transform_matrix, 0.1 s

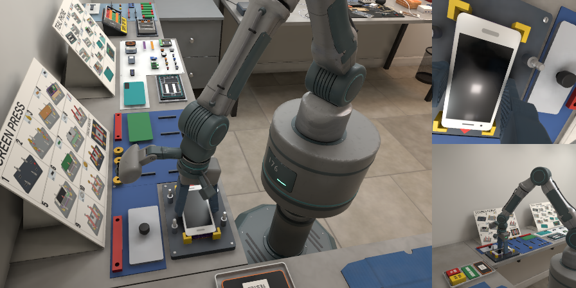R 546 86 35, 16 -5 -99, 94 -28 17, 68. Base. Camera 754 540 657, -41 -65 -64, -87 49 6
matrix: 0.283 0.945 0.164 0.546 0.959 -0.278 -0.051 0.086 -0.002 0.172 -0.985 0.035; gripper: 0.068
base: 0.000 0.000 0.000

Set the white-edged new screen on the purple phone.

matrix: 0.284 0.944 0.168 0.546 0.959 -0.279 -0.053 0.086 -0.003 0.176 -0.984 0.033; gripper: 0.066
